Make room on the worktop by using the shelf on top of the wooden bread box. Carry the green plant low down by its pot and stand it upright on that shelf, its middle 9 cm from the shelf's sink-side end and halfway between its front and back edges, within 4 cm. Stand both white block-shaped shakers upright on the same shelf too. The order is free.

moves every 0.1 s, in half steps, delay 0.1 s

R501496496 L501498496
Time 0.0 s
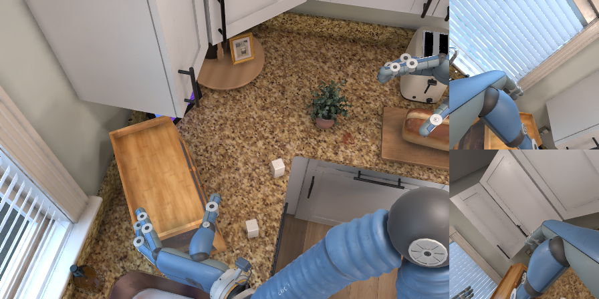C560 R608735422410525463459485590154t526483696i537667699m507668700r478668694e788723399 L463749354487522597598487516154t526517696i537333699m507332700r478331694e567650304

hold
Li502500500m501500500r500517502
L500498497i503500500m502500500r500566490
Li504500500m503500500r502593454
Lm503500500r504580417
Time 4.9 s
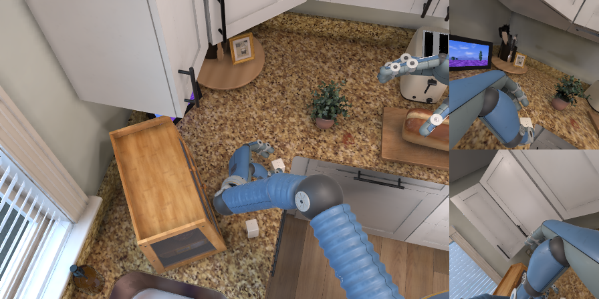C560 R608735422410525463459485590154t526483696i537667699m507668700r478668694e789723399 L529859445572563530539500408062t527469698i542382700m511381700r482435607e546739354

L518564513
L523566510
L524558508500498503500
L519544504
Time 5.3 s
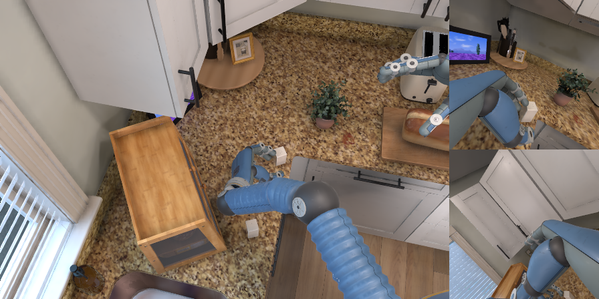C560 R608735422410525463459485590154t526483696i537667699m507668700r478668694e789723399 L532869447572563529538499407062t527469698i542382700m511381700r482435607e546748354

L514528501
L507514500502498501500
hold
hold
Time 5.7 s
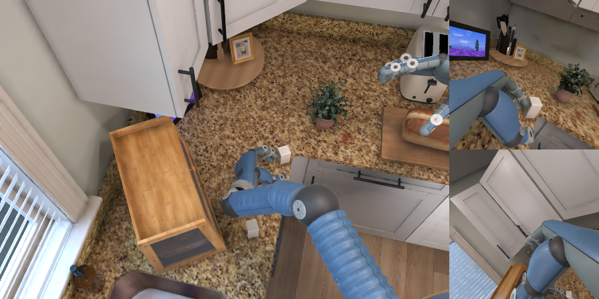C560 R608735422410525463459485590154t526483696i537667699m507668700r478668694e789723399 L534874448571564530539500408062t527469698i542382700m511381700r482435607e546751354

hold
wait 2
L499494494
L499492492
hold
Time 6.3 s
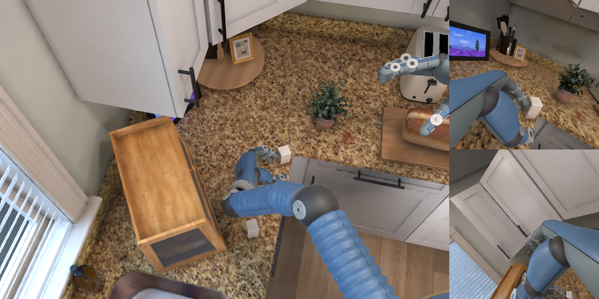C560 R608735422410525463459485590154t526483696i537667699m507668700r478668694e789723399 L533873448571564530539500408062t527469698i542382700m511381700r482435607e546751354

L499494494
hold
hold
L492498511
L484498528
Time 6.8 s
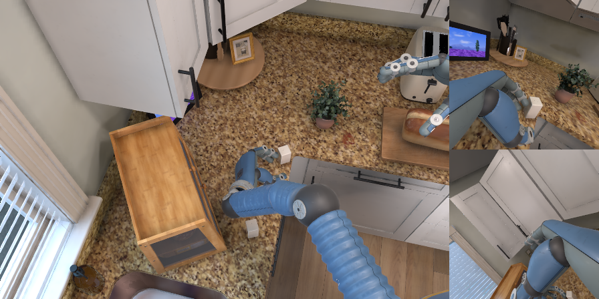C560 R608735422410525463459485590154t526483696i537667699m507668700r478668694e789723399 L533873448571564530539500408062t527469698i542382700m511381700r482435607e546751354

L486500549
L499500562501500498500
L524500558
L547498548
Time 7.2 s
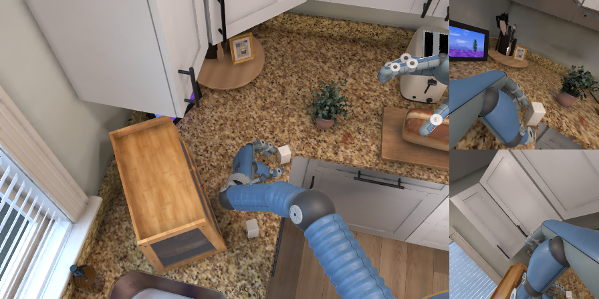C560 R608735422410525463459485590154t526483696i537667699m507668700r478668694e789723399 L532874457572563529538499407062t527469698i542382700m511381700r482435607e545758353

L554496531
L548494519
hold
hold
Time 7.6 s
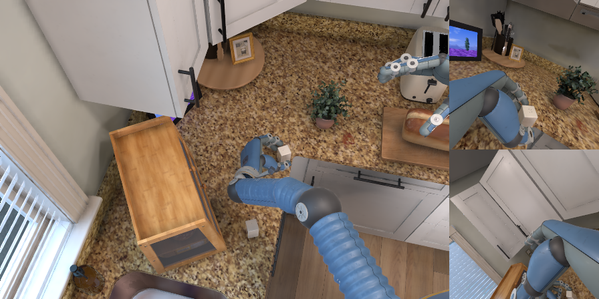C560 R608734422410525463459485590154t526483696i537667699m507668700r478668694e789723399 L540873461572563530539500408062t527469698i542382700m511381700r482435607e550757355

L502498497
hold
hold
hold
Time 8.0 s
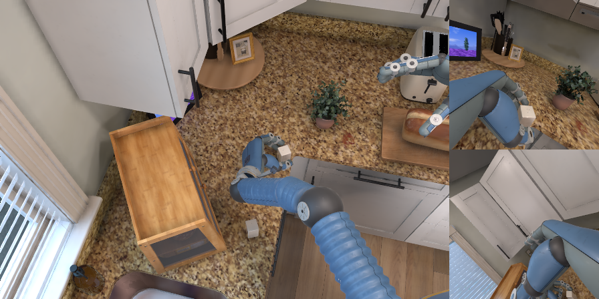C560 R607735422410525463459485590154t526483696i537667699m507668700r478668694e789723399 L540874462572563530539500408062t527469698i542382700m511381700r482435607e550757355

hold
hold
L501496496
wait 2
Lt500495501i500506500m500505500
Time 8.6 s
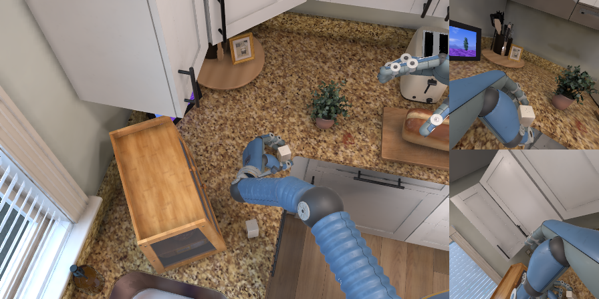C560 R608735422410525463459485590154t526483696i537667699m507668700r478668694e789723399 L541874462572563530539500408062t527469698i542382700m511381700r482435607e550757355

hold
Lt500495500i500506500m500505500
Lt500495500i500506500m500505500
Lt500495500i500506500m500505500
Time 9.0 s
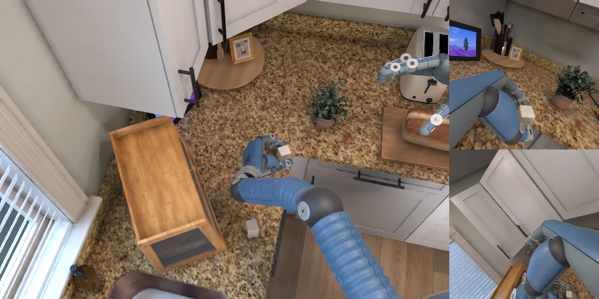C560 R608735422410525463459485590154t526483696i537667699m507668700r478668694e789723399 L541874462572563530539500408049t527463698i542389700m511387700r482435607e550757355

Lt500495500i500506500m500505500
Lt500495500i500507500m500505500
Lt499495500i500507500m500505500
Lt499499500i500502500m500505500
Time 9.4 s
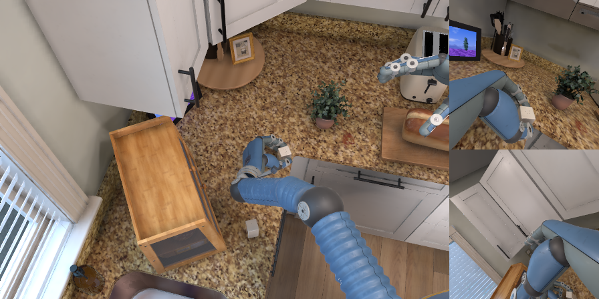C560 R608735422410525463459485590154t526483696i537667699m507668700r478668694e789723399 L541874462572563530539500408038t527458699i542396701m511393700r482435607e550757355

Lt500495499i500504499m500502499
Lt501486497i499508498m500505498r500500496
Lt502477494i499512497m500508497r500500495
Lt502475493i498513496m500510496r500500495
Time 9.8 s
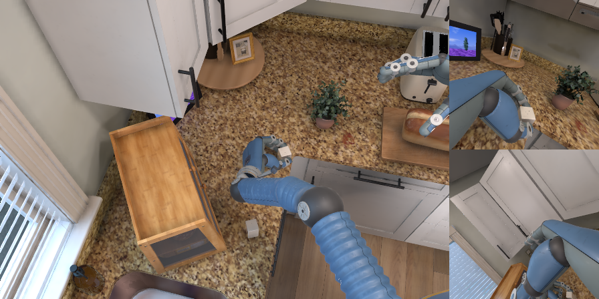C560 R608735422410525463459485590154t526483696i537667699m507668700r478668694e789723399 L541874462572563530539500408035t527457698i542397700m511395700r482435603e550757355

Lt502474493i498514496m499512496r500500495
L499486494500500500500r500500495
L499466494r500499495
L492440491500496500500m500511496r500499496e514464508
